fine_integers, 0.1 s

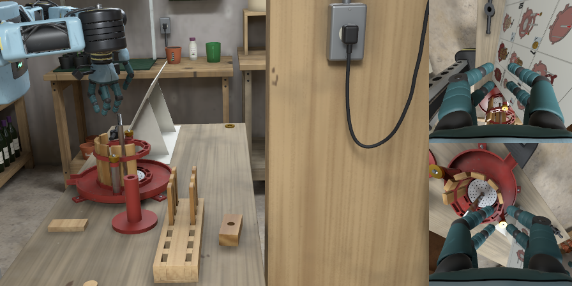R 322 61 226, -2 4 -100, -55 83 5, 19, tips 19 -18 131, 19 18 131, -19 18 131, -19 -18 131. L 362 339 230, 0 0 -100, 100 -1 0, 21, tips 18 19 131, 19 -18 131, -19 -19 131, -19 19 131. Base. Camera 387 -1365 596, 16 93 -33, 98 -18 -3
32214,6056,22581,9100,-30031,-741,1945,1866,-1798,13112,1857,1766,13124,-1857,1796,13112,-1857,-1780,13096,36156,33925,23042,22360,22061,-13,2138,1842,1909,13120,1857,-1849,13069,-1857,-1901,13085,-1857,1885,13087,0,0,0

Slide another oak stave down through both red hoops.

34123,1905,26137,4974,-31028,-590,1924,1866,-1772,13052,1857,1811,13083,-1857,1749,13088,-1857,-1757,13086,36164,33907,23050,22372,22072,9,2179,1843,1925,13125,1857,-1879,13078,-1857,-1934,13094,-1857,1958,13097,15,16,-2
